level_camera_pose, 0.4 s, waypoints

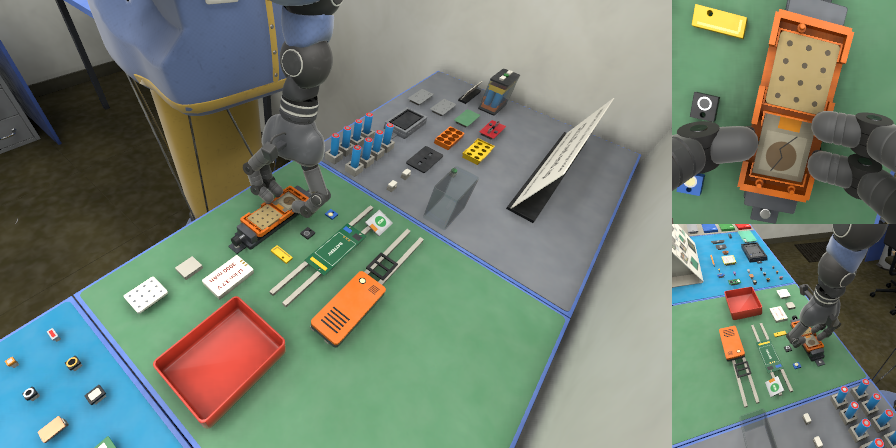R -60 493 484, -13 98 -16, -86 -3 51, 34, tips 0 -29 159, 15 28 160, -15 28 160. Camera 1325, 6 75 66, 100 -8 0
R485623371487598484414497551034t500500500i500500500m500500500

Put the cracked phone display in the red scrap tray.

R485623371487598484414497551026t500505500i500496500m500495500
